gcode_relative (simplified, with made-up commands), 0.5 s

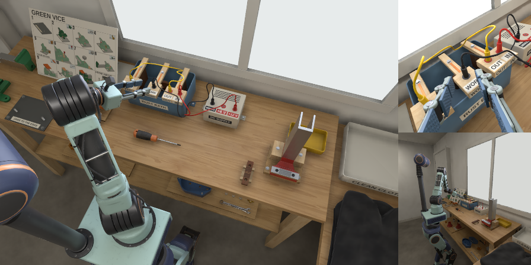R 506 168 176, 76 -44 -47, -50 -87 0, 42. Base. Camera -104 -283 1091, 46 16 -87, 31 -95 -1

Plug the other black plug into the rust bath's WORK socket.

G91 G1 X-81.5 Y60.3 Z53.9
